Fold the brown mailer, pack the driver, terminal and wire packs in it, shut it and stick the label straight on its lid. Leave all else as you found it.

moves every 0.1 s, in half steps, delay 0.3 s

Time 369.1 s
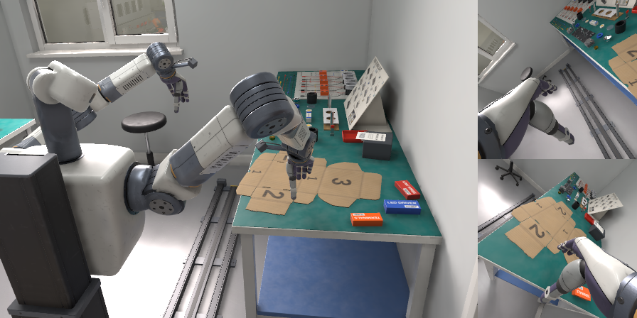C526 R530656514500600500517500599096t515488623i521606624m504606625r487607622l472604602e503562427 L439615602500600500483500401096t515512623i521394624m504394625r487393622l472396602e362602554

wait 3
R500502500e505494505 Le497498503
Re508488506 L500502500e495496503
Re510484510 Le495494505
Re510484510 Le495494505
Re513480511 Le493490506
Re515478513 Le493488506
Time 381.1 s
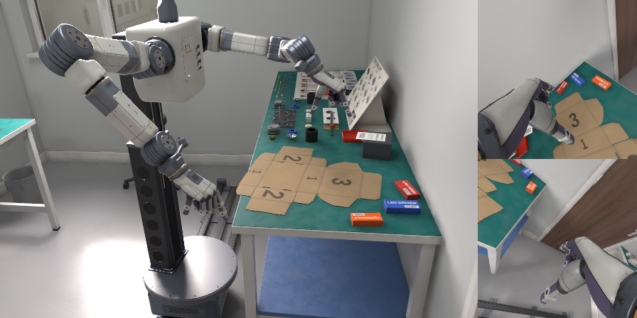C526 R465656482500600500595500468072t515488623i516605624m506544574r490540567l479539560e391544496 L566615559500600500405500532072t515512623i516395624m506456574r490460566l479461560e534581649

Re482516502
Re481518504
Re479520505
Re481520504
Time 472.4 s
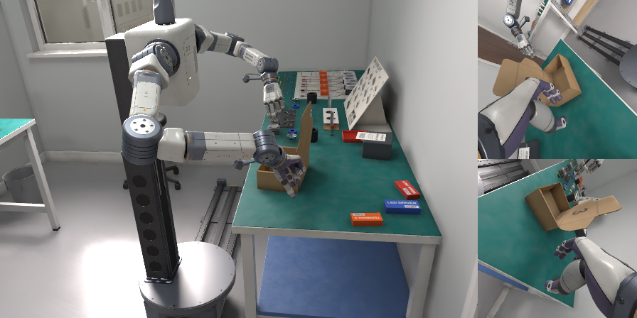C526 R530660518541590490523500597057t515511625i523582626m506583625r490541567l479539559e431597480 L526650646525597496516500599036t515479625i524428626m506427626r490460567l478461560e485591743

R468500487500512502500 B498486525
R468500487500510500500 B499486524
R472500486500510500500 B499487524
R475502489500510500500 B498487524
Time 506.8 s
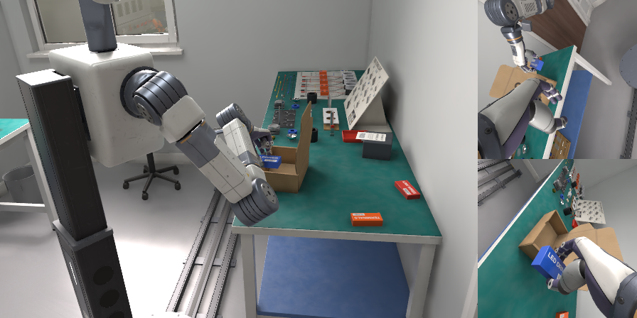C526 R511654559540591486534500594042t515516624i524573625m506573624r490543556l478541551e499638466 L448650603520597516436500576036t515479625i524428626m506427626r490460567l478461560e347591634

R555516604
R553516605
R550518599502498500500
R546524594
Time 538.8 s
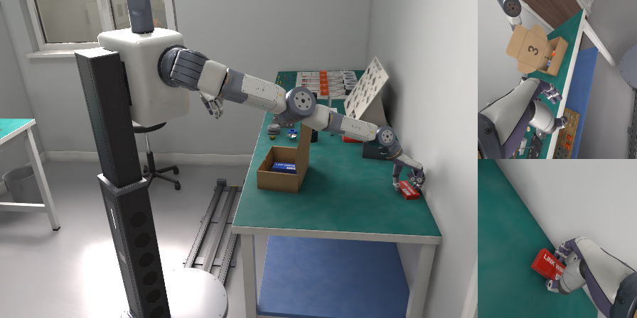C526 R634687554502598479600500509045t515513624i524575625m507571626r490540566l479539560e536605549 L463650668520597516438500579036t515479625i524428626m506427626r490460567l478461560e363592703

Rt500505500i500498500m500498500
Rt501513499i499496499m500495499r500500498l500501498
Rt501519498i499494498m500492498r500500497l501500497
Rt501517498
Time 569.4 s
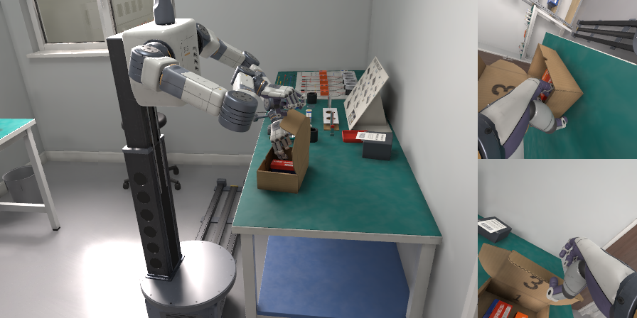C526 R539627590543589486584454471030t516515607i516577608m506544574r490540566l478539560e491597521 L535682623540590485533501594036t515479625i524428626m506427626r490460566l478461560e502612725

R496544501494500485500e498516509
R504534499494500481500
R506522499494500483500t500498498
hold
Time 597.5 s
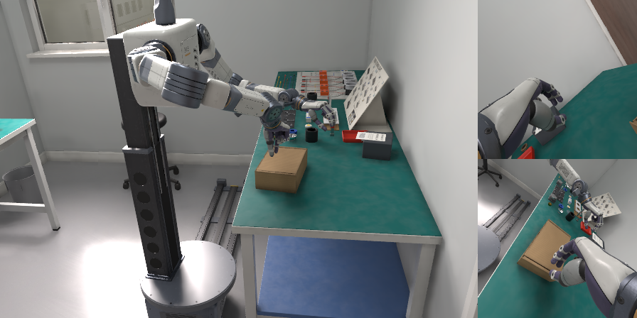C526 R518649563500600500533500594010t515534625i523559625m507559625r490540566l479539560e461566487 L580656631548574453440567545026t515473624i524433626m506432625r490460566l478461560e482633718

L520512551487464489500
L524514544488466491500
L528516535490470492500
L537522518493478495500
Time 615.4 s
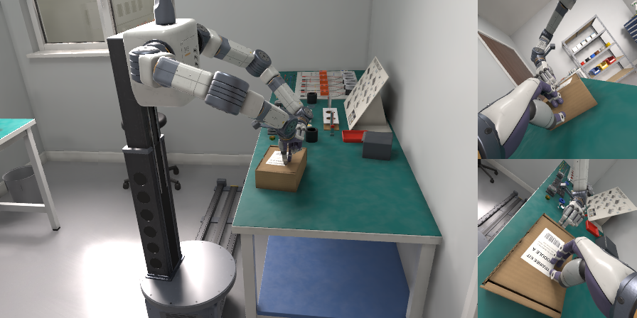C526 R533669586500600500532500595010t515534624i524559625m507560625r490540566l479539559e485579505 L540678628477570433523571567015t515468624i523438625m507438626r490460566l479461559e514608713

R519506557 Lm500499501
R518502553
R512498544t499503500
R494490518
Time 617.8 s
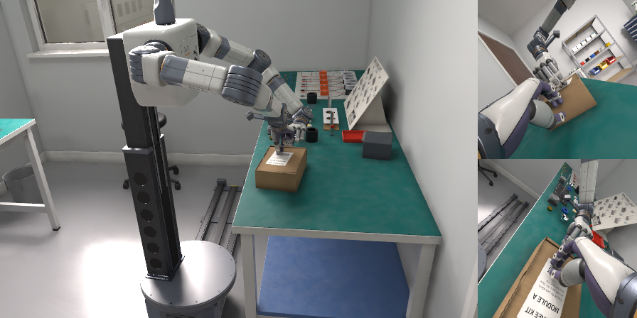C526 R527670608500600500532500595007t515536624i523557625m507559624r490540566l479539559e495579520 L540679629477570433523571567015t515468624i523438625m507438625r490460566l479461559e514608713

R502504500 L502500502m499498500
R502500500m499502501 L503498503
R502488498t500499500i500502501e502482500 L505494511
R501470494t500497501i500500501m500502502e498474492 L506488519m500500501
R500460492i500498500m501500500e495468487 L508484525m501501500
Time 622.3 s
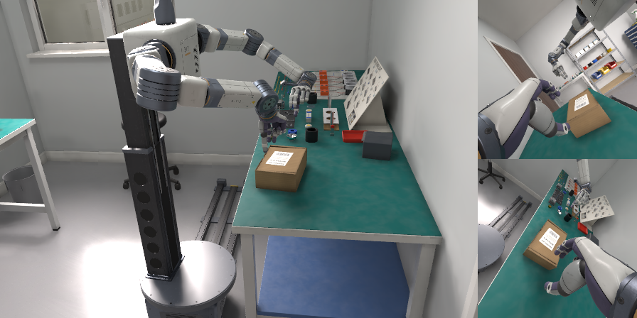C526 R514637551500600500532500595063t515508624i523586626m506586625r490540566l479539559e446565481 L548645652477571433523571567062t515492624i523415625m507414625r490460566l479461559e508588732

done
